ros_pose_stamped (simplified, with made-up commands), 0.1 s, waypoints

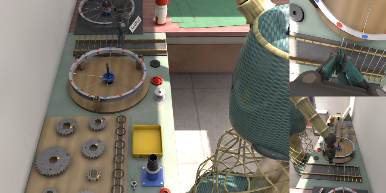R 752 -448 105, 1 -1 -100, 100 10 1, 1. Base. Camera 375 948 1130, 12 -69 -72, -98 -18 0
pose: {position: {x: 0.7522, y: -0.4483, z: 0.1055}, orientation: {x: 0.672, y: 0.741, z: -0.002, w: 0.006}}
gripper: {position: 0.0007}
base: {forward: 0.0000, left: 0.0000, turn_left: 0.000}

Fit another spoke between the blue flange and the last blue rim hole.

pose: {position: {x: 0.7516, y: -0.4288, z: 0.1184}, orientation: {x: 0.696, y: 0.718, z: -0.006, w: 0.006}}
gripper: {position: 0.0000}
base: {forward: 0.0004, left: 0.0000, turn_left: -0.001}
